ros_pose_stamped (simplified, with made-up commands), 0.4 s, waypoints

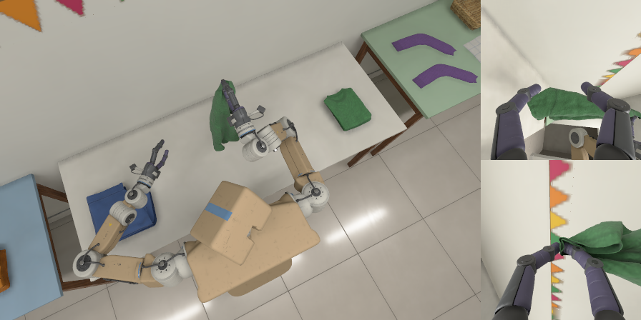R 463 -136 719, 97 0 26, 26 0 -97, 0, tips 0 -7 147, 0 8 148. L 496 154 409, 70 -70 -14, 10 -9 99, 66, tips 0 41 146, 0 -41 147. Base. Camera -48 33 1512, 30 -12 -94, -43 -90 -2
right_pose: {position: {x: 0.4630, y: -0.1360, z: 0.7189}, orientation: {x: -0.431, y: 0.430, z: -0.559, w: 0.562}}
right_gripper: {position: 0.0000}
right_thumb: {thumb_x: 0.0000, thumb_y: -0.0069, thumb_z: 0.1471}
right_index: {index_x: 0.0000, index_y: 0.0083, index_z: 0.1476}
left_pose: {position: {x: 0.4960, y: 0.1544, z: 0.4095}, orientation: {x: 0.697, y: 0.288, z: 0.248, w: 0.608}}
left_gripper: {position: 0.0659}
left_thumb: {thumb_x: 0.0000, thumb_y: 0.0415, thumb_z: 0.1462}
left_index: {index_x: 0.0000, index_y: -0.0410, index_z: 0.1466}
base: {forward: 0.0000, left: 0.0000, turn_left: 0.000}

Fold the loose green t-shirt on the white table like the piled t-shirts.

right_pose: {position: {x: 0.4570, y: -0.1400, z: 0.7207}, orientation: {x: -0.430, y: 0.430, z: -0.560, w: 0.563}}
right_thumb: {thumb_x: 0.0000, thumb_y: 0.0206, thumb_z: 0.1304}
right_index: {index_x: 0.0000, index_y: -0.0301, index_z: 0.1222}
left_pose: {position: {x: 0.4911, y: 0.1517, z: 0.4119}, orientation: {x: 0.697, y: 0.288, z: 0.249, w: 0.608}}
left_gripper: {position: 0.0660}
left_thumb: {thumb_x: 0.0000, thumb_y: 0.0417, thumb_z: 0.1463}
left_index: {index_x: 0.0000, index_y: -0.0415, index_z: 0.1464}
base: {forward: -0.0813, left: -0.0525, turn_left: -0.003}
